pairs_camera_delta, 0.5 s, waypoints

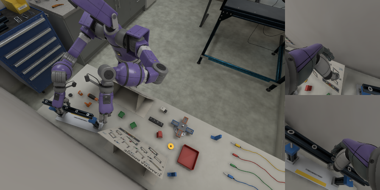R -490 87 913, 0 52 85, -31 81 -49, 25, tips 15 28 124, 24 67 125, 7 67 125, -10 43 55. L -207 96 715, -31 54 79, -23 -84 48, 54, tips 15 -12 124, 23 -81 125, 7 -81 125, -10 -40 66. Base. Camera 1063, 1 -52 -85

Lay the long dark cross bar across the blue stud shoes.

R: position x=-1 y=+4 z=+11 rotation rx=+0.4 ry=-1.7 rz=+0.0 grip=-15 thumb thumb_x=+2 thumb_y=+20 thumb_z=-6 index index_x=-2 index_y=-10 index_z=-3 middle middle_x=-1 middle_y=-10 middle_z=-4 ring ring_x=+0 ring_y=+0 ring_z=+0 | L: position x=+0 y=+0 z=+0 grip=-1 thumb thumb_x=+0 thumb_y=+0 thumb_z=+0 index index_x=+0 index_y=+0 index_z=+0 middle middle_x=+0 middle_y=+0 middle_z=+0 ring ring_x=+0 ring_y=+0 ring_z=+0
